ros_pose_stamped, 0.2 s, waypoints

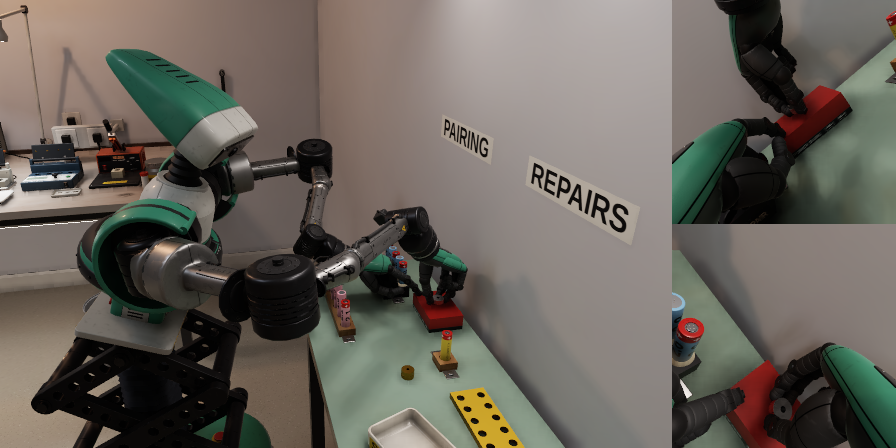R 623 -93 849, 0 -3 -100, 88 48 -2, 14, tips 18 31 124, 24 58 125, 6 62 124, -10 40 61, -21 40 55. L 533 -42 815, 41 -3 -91, -91 3 -41, 0, tips 33 -78 95, 29 -110 121, 5 -40 64, -10 -38 59, -22 -38 54. Base. Camera 368 -998 1402, 5 92 -39, 100 -5 -1
right_pose: {position: {x: 0.6226, y: -0.0931, z: 0.8490}, orientation: {x: 0.511, y: 0.859, z: -0.012, w: 0.005}}
right_gripper: {position: 0.0141}
right_thumb: {thumb_x: 0.0180, thumb_y: 0.0310, thumb_z: 0.1241}
right_index: {index_x: 0.0242, index_y: 0.0584, index_z: 0.1247}
right_middle: {middle_x: 0.0063, middle_y: 0.0618, middle_z: 0.1242}
right_ring: {ring_x: -0.0097, ring_y: 0.0400, ring_z: 0.0611}
right_little: {little_x: -0.0209, little_y: 0.0402, little_z: 0.0554}
left_pose: {position: {x: 0.5333, y: -0.0423, z: 0.8147}, orientation: {x: -0.678, y: 0.705, z: -0.155, w: 0.139}}
left_gripper: {position: 0.0000}
left_thumb: {thumb_x: 0.0331, thumb_y: -0.0776, thumb_z: 0.0946}
left_index: {index_x: 0.0289, index_y: -0.1101, index_z: 0.1211}
left_middle: {middle_x: 0.0053, middle_y: -0.0400, middle_z: 0.0640}
left_ring: {ring_x: -0.0100, ring_y: -0.0375, ring_z: 0.0585}
left_little: {little_x: -0.0222, little_y: -0.0379, little_z: 0.0542}
base: {forward: 0.0000, left: 0.0000, turn_left: 0.000}

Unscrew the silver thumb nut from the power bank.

right_pose: {position: {x: 0.6235, y: -0.0949, z: 0.8476}, orientation: {x: 0.330, y: 0.944, z: -0.012, w: 0.001}}
right_gripper: {position: 0.0000}
right_thumb: {thumb_x: 0.0166, thumb_y: 0.0551, thumb_z: 0.1152}
right_index: {index_x: 0.0216, index_y: 0.0467, index_z: 0.1202}
right_middle: {middle_x: 0.0061, middle_y: 0.0521, middle_z: 0.1195}
right_ring: {ring_x: -0.0097, ring_y: 0.0400, ring_z: 0.0581}
right_little: {little_x: -0.0203, little_y: 0.0406, little_z: 0.0543}
left_pose: {position: {x: 0.5332, y: -0.0413, z: 0.8082}, orientation: {x: -0.680, y: 0.707, z: -0.142, w: 0.133}}
left_thumb: {thumb_x: 0.0331, thumb_y: -0.0775, thumb_z: 0.0946}
left_index: {index_x: 0.0279, index_y: -0.0993, index_z: 0.1247}
left_middle: {middle_x: 0.0053, middle_y: -0.0407, middle_z: 0.0638}
left_ring: {ring_x: -0.0099, ring_y: -0.0373, ring_z: 0.0587}
left_little: {little_x: -0.0220, little_y: -0.0379, little_z: 0.0542}
base: {forward: 0.0001, left: -0.0001, turn_left: 0.000}
